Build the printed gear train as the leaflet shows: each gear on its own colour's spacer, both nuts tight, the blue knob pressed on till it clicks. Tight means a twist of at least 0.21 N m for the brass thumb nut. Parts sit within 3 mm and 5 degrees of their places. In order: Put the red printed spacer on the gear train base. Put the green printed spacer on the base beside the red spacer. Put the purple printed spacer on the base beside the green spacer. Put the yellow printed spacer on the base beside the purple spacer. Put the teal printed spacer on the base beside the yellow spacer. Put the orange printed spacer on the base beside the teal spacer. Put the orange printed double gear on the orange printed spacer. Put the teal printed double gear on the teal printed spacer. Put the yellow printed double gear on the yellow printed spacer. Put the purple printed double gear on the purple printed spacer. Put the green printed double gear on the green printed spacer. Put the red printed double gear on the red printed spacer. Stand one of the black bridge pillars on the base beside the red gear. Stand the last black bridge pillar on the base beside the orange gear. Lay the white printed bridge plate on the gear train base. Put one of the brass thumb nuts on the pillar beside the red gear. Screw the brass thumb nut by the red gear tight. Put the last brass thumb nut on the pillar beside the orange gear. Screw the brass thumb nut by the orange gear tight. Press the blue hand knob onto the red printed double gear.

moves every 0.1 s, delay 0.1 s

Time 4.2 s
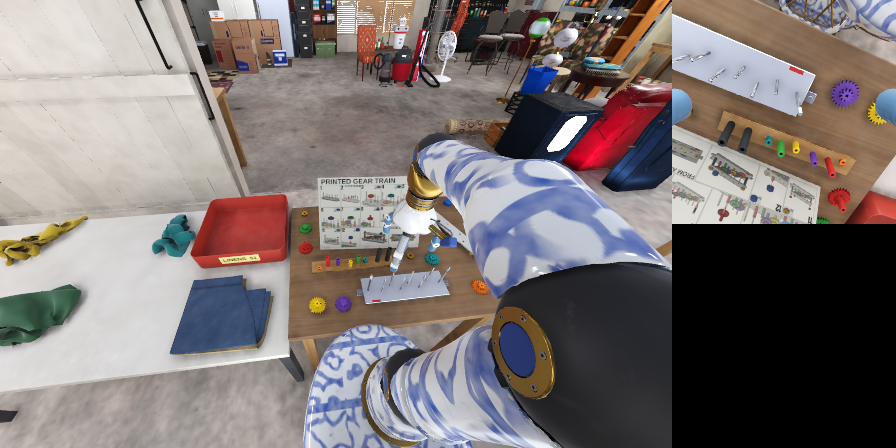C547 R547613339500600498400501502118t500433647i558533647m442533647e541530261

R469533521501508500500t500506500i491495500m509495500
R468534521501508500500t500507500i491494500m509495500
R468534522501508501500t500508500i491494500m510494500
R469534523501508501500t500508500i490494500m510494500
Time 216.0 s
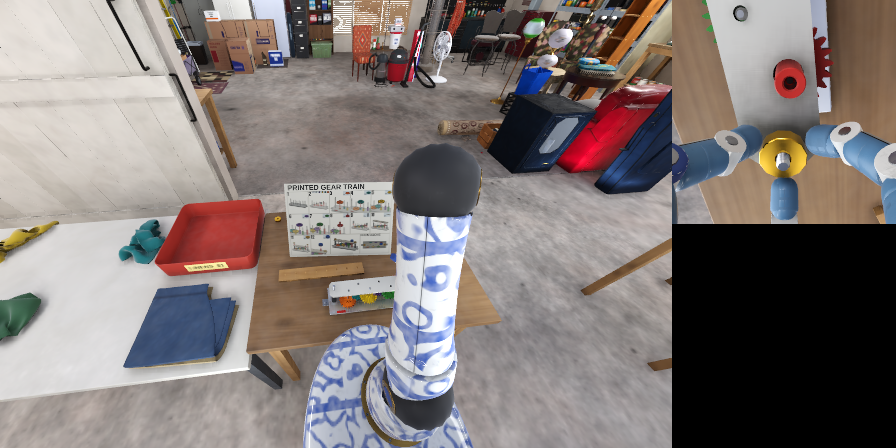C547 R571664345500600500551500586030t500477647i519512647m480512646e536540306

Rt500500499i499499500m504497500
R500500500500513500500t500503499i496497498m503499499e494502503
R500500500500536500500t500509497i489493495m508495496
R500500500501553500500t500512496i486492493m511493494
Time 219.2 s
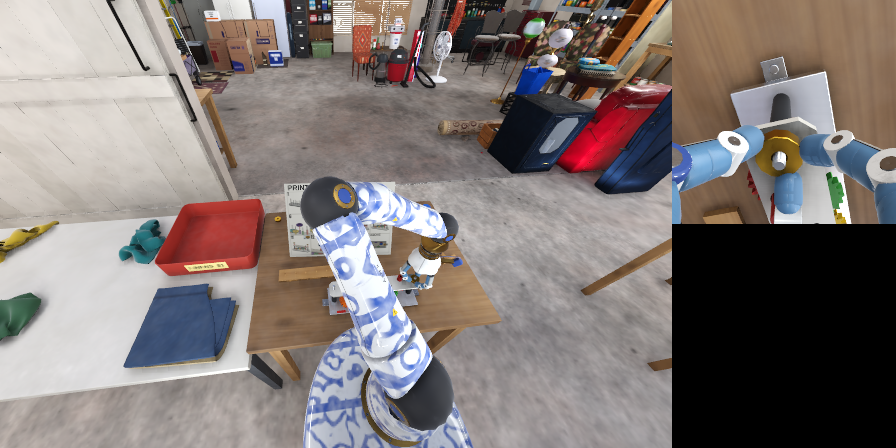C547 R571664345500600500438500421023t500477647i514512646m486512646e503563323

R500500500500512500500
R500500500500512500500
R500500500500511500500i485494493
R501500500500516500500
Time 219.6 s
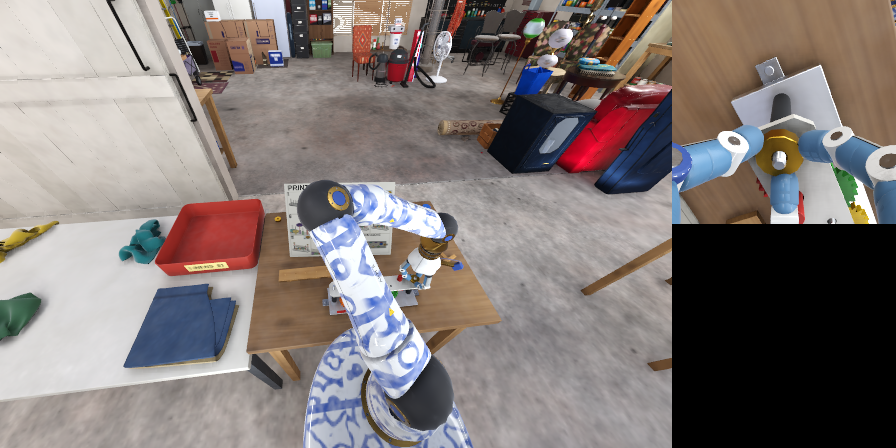C547 R571664345500600500426500432024t500477647i515510646m484510646e502565323

R500500500500525500500
R500500500500524501500
R500500500500513501500
Rm512487492
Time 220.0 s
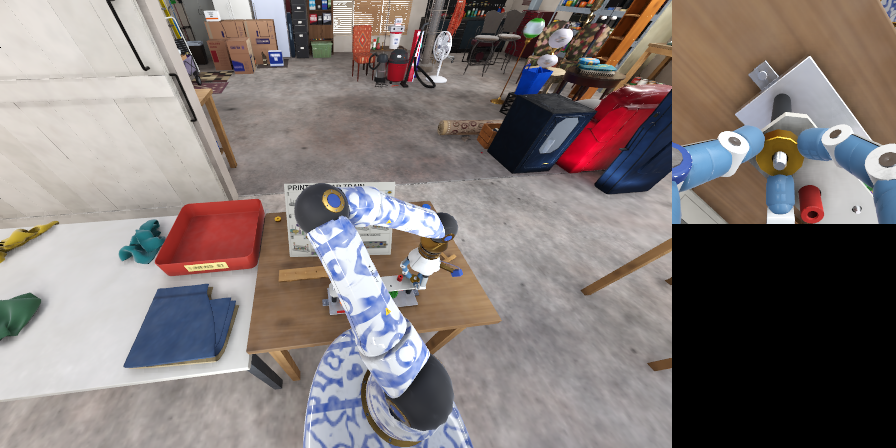C547 R571664345499600500409499458024t500478647i516508646m481507646e500568325

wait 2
Rt500508497i492498497m506493496
R500498499t500499500i499500500m500499500
R500495499i501501500m499500500
R500492500500497499500t500499500i501501500m499500500
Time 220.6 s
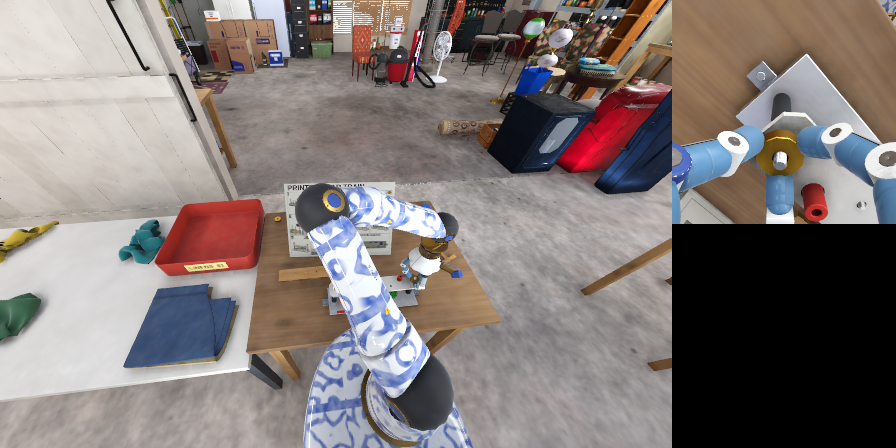C547 R571664345499600500409499458026t500477647i517508647m481508647e500568325

R501493500500477499500t500499499i502501499m499501499e502492495
R501497500500455500500t500497500i505503500m497503500e509485493
R501500500499443500500t500496500i506504500m495505500
R501500500499441500500i505504500m496505500
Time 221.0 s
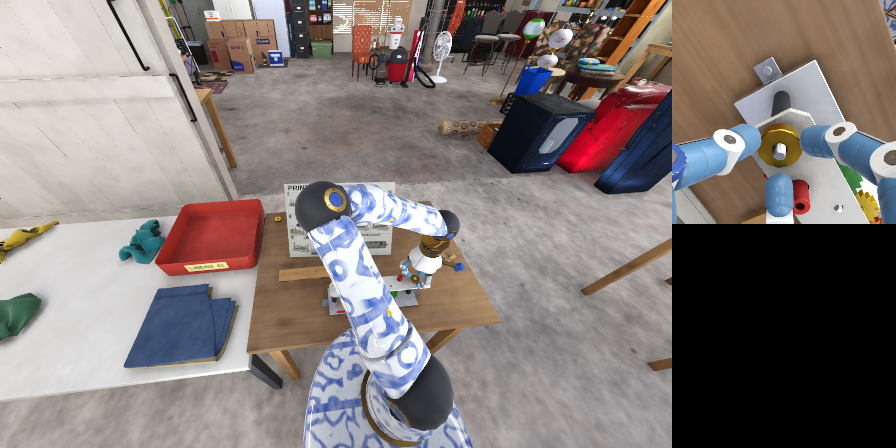C547 R571662345500600500428500431031t500475647i519510646m479509646e502564322

R501499500500441500500m498503500
R501499500500442500500
R501500500500441499500m500501500
R501500501500441499500
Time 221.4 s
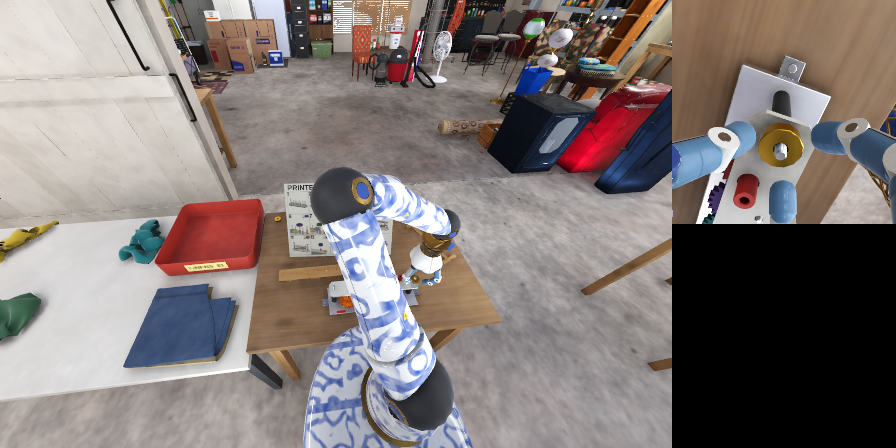C547 R571662345500600499506499400040t500472647i524514646m476513647e509554318

R501499501500441500500e521483488
R500500501500446500500
R499506500500466500500
R499511500
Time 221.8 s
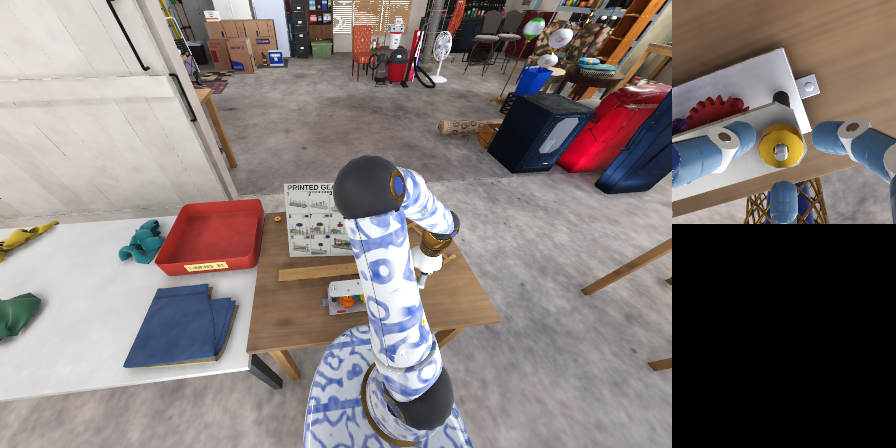C547 R572662345501600500579499439040t500472647i524514646m476514647e518547312

R500509500
hold
hold
hold
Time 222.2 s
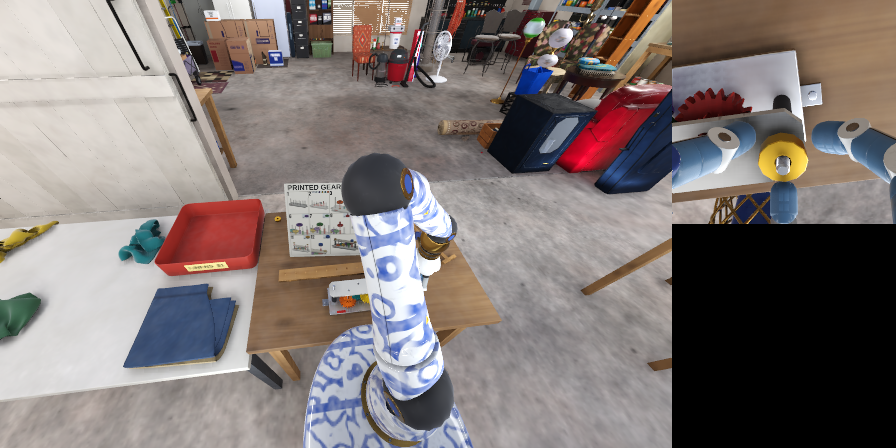C547 R572665345501600500585499448040t500472647i524514646m476514647e520547314

R500500500500500500500
Rt500506500i496498500m504498500
hold
Rt500506500i496498500m504498500
Rt500506500i496498500m504497500
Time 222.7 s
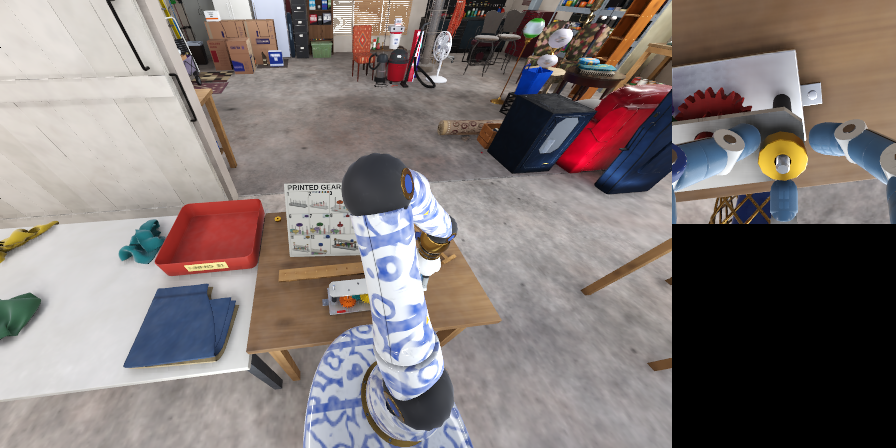C547 R572665345501600500585499448033t500476647i522512646m478513647e520547314

Rt500501499i496498500m504497500
Rt500500499i496498500m504497500
Ri501500500m505498500
Rt500513495i488493494m513493494
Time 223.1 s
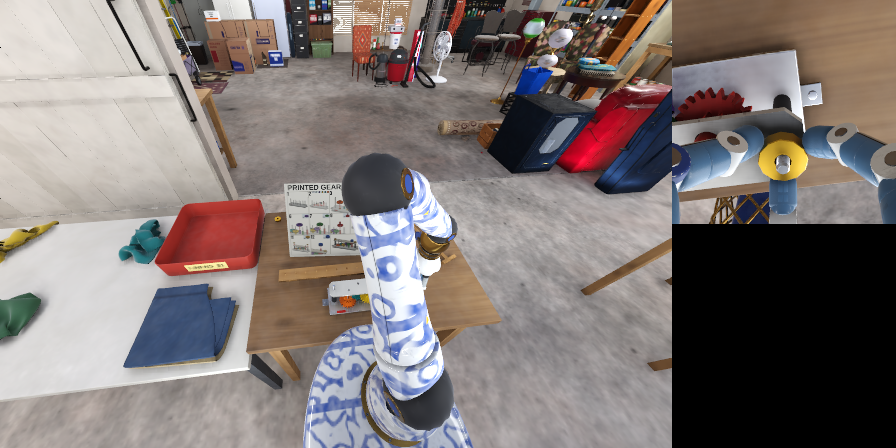C547 R572665345501600500585499448027t500477647i519511647m483509647e520547314

Rt500524489i475486484m524487484
Rt500524489i474485484m524486483
Rt500522489
Rt500523488i474484483m525485482
Rt500522489i476485484m524486484
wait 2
R501499500500505500500
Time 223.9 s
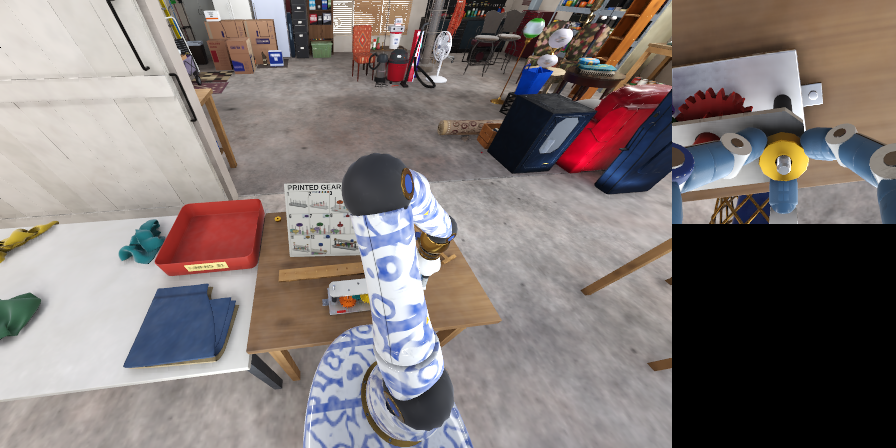C547 R571665345500600500585499448023t500480646i517510646m484509646e520547314

R501499500500511500500t500524487i473483481m527484481
R500499500500513500500t500527485i470482478m530482477
R501499500500513500500t500529483i466482475m531480474
R501499501500514500500i465483474
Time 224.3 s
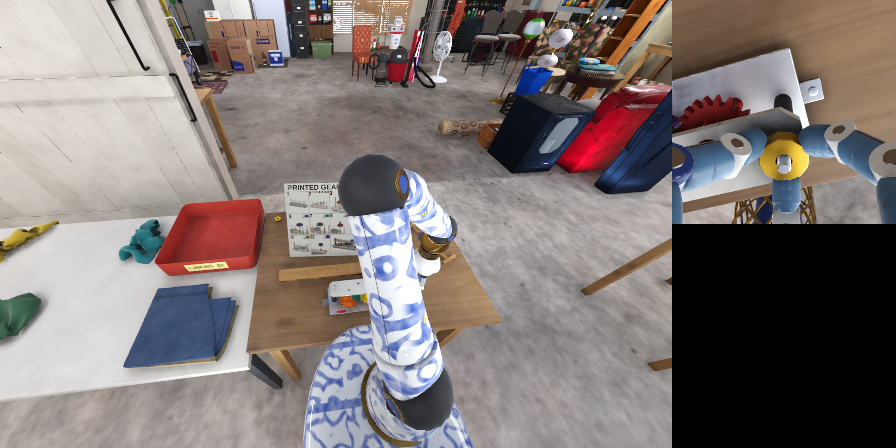C547 R571665345500600500575500434023t500480646i519507646m486511646e519548315

R501499501500514499500
R501499501500514499500i464485474m528477475
R501499500500514500500
R501499500500510500500i463487475m527474475
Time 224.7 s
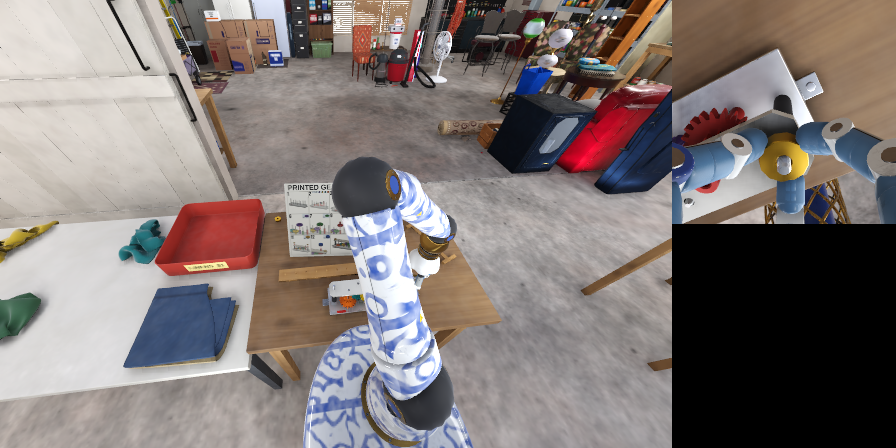C547 R571665345501600499563499422023t500480646i519505646m487513646e517550315

R501499500500507500500
R501499500500506500500i462490475m526472475
R501499500500505500500
R501499500500505500500t501529483i462491475m525470474
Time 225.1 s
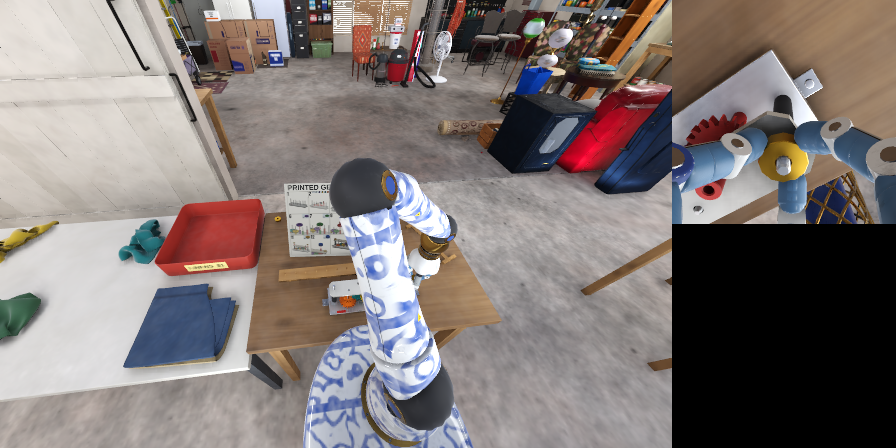C547 R571665345500600499555499416023t500480646i519505645m487514645e516550316

R501499500500505500500
R500499500500506500500
R500499499500506499500t501529483i463493476m525468473
R499499499500505499500
